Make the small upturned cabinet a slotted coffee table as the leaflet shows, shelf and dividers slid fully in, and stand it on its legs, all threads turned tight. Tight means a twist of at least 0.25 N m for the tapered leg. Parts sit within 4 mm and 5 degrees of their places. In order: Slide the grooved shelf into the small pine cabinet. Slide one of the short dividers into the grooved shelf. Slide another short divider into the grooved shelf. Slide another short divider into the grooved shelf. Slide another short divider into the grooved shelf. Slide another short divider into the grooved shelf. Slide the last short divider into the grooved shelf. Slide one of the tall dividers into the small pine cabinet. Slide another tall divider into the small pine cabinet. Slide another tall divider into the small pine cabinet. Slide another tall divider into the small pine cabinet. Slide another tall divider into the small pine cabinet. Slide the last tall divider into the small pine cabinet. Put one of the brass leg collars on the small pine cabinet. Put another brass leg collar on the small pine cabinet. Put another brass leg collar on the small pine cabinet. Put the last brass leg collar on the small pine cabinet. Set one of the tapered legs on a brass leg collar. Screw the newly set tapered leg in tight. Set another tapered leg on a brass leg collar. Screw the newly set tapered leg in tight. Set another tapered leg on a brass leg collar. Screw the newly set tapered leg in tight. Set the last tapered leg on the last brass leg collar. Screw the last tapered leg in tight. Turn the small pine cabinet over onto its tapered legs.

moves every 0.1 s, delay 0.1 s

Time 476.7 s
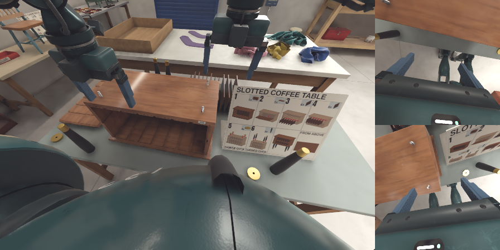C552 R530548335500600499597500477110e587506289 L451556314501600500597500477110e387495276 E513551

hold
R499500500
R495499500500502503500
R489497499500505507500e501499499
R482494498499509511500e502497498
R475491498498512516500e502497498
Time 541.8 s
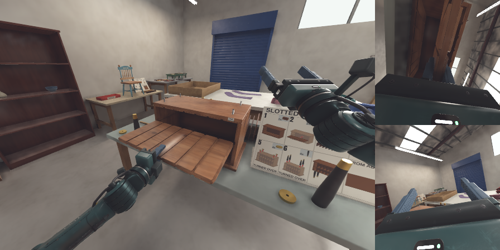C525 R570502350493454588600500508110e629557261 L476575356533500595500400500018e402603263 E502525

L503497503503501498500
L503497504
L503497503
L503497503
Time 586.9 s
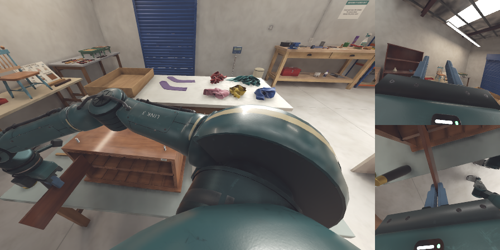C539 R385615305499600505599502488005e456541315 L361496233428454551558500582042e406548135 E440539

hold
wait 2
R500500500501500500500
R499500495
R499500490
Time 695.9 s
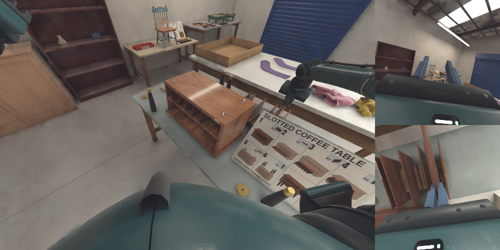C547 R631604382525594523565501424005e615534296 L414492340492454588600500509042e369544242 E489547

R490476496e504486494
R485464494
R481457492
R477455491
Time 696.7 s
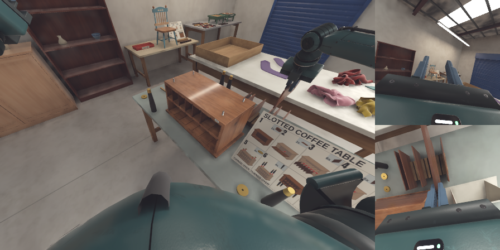C547 R610574373527594523565500424005e619523290 L414492340492454588600500509042e369544242 E489547

R451492481e497491501
R450497480500500499500e495492504
R450500481
R449501481500501500500
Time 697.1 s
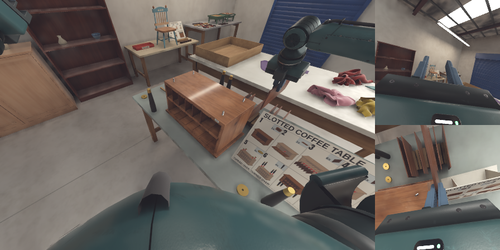C547 R589572365528593524565500424005e617520291 L414492340492454588600500509042e369544242 E489547

R449501480501501500500
R450500480501500499500e484491515
R450500480e480487517
R450500481500500499500e476487519
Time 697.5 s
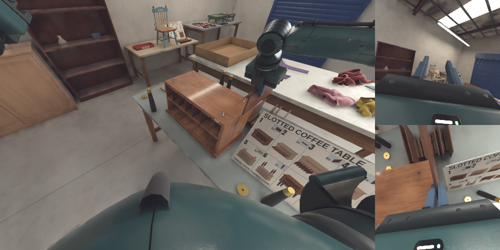C547 R567572356529592525564500423005e610516297 L414492340492454588600500509042e369544242 E489547

R450500481e473489520
R450501480e470490520
R450500481501500500500e468489519
R450500481501500499500e464489519
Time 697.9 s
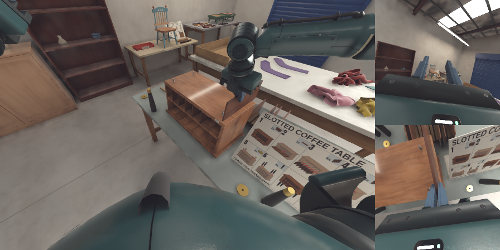C547 R545572348530592525564500423005e597511306 L414492340492454588600500509042e369544242 E489547

R450500481e460492519
R450500481501501500500e458493517
R451500481501501500500e456493514
R451500480e454493511
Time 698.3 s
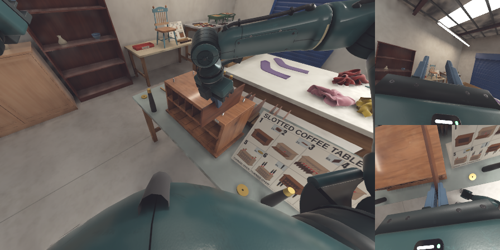C547 R523572339531592525563500422005e578507313 L414492340492454588600500509042e369544242 E489547

R451501480500500499500
R452506481501500499500
R454514483
R462527486
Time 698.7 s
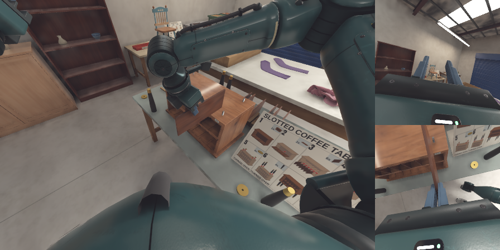C547 R502575331533591526563500422005e557508317 L414492340492454588600500509042e369544242 E489547

R471540489e465519505
R483548494e475523505
R493551497e484527506
R499551499e490529506
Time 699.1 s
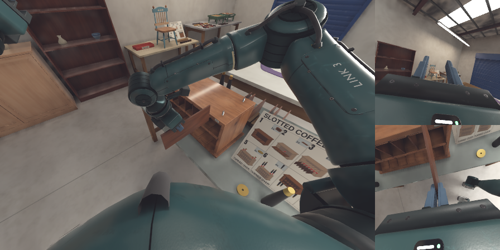C547 R494595328533591526563499422005e545518319 L414492340492454588600500509042e369544242 E489547

R500547500e491526504
R500536500
R500524500
R500512500
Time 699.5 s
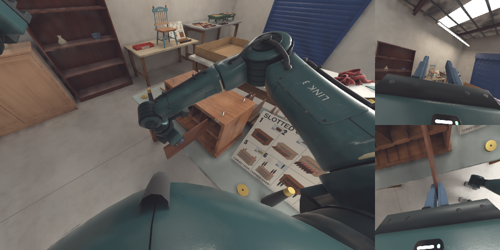C547 R494611328532591526563500422005e542527321 L414492340492454588600500509042e369544242 E489547

hold
R500500500
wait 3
R501500501502500498500
R501499501503500497500
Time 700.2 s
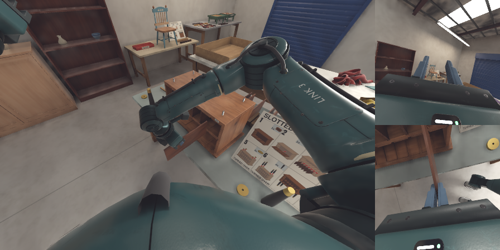C547 R494612328533591527563500422005e542528321 L414492340492454588600500509042e369544242 E489547

R501499501503500498500
R501499501502500498500
R500500501502500499500
R499500500501500499500
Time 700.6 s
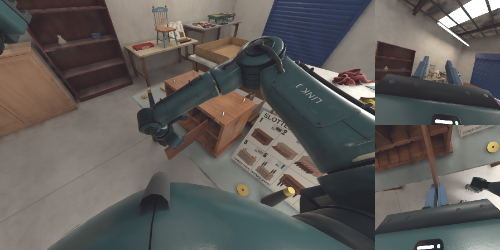C547 R494612328536589530563501422005e540527320 L414492340492454588600500509042e369544242 E489547

R500500500
hold
hold
hold
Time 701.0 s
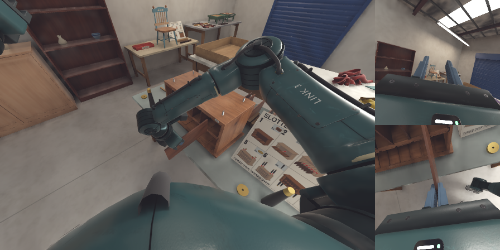C547 R494612328536588530563501422005e540528320 L414492340492454588600500509042e369544242 E489547

hold
R502499501
R504499503
R504500504
R504501503
R504500503
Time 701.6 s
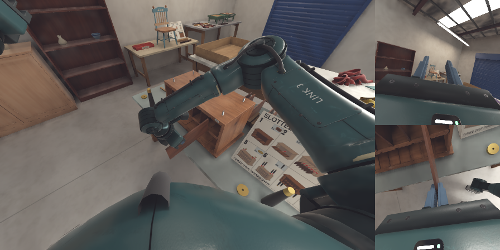C547 R496612329536588530563501422005e541527320 L414492340492454588600500509042e369544242 E489547

R504500503
R504502503
R504503503
R503502503500501501500
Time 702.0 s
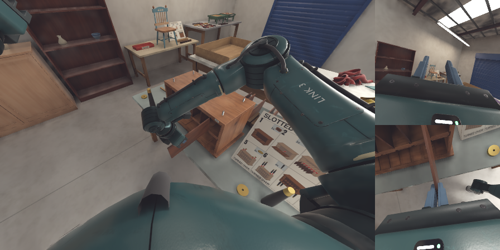C547 R497612331536588530563501422005e543528321 L414492340492454588600500509042e369544242 E489547

R503500503
R504499503
R504499503499499500500
R504498503
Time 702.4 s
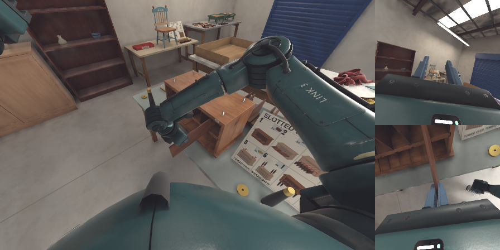C547 R499612332535589529562501422005e545527321 L414492340492454588600500509042e369544242 E489547

R504498503499500501500
R504498503
R504498503499500501500
R503498503
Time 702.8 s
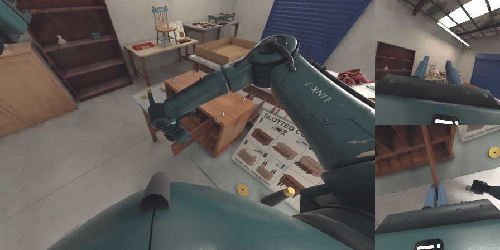C547 R501612333534590528563501422005e548527321 L414492340492454588600500509042e369544242 E489547

R503498502499501501500
R504498503
R504498503500500501500
R502498502500500501500
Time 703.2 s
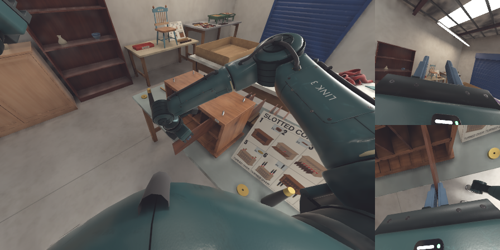C547 R502611335533590527562501422005e551526322 L414492340492454588600500509042e369544242 E489547

R501499500
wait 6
R500500499500501500500
hold
hold
R506498504499501501500e507496500
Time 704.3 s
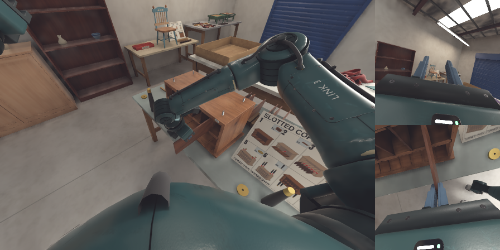C547 R503611335532591527563501422005e551526322 L414492340492454588600500509042e369544242 E489547

R511497508498501502500e513494500
R515497511498501502500
R516497512
R521498516499501501500
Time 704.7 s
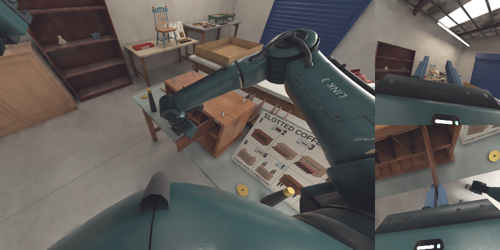C547 R507610339530592525563501422005e558525322 L414492340492454588600500509042e369545242 E489547

R525499520
R529500523
R530500523
R526500519
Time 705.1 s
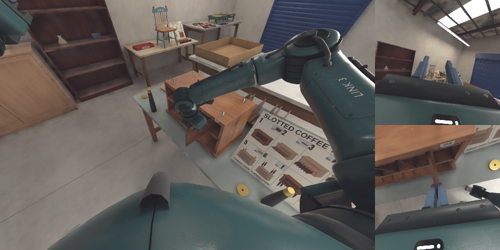C547 R518609347529592524563501422005e569525321 L414493340492454588600500509042e369545242 E489547

R520501514e513497497
R512501508
R506501503500501499515
hold
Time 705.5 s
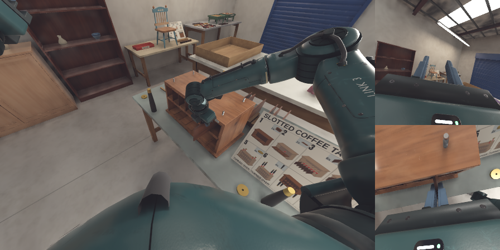C547 R524609353529592524562501422006e572524320 L414492340492454588600500509042e369544242 E489547

hold
hold
R498500498
R490502492499499501500
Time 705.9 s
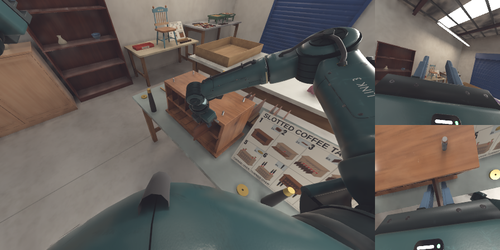C547 R525609352530592524562500421020e572524320 L414492340492454588600500509042e369544242 E489547

R481503485499499502500
R470505477498500503500
R463507472497500504500
R464507473497500504500e476504503
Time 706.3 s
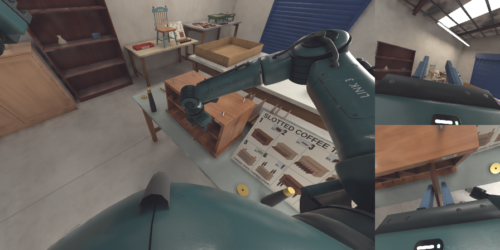C547 R515611345527594522562501422020e565526322 L414492340492454588600500509042e369544242 E489547

R470507480498500503500
R482506496498500502500
R495506510498499502500
R509504518
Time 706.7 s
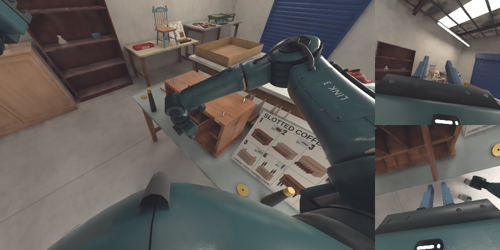C547 R504614339523596519562500422020e559528322 L414492340492454588600500509042e369544242 E489547

R519502519
R523500519
R524500520
R524500520
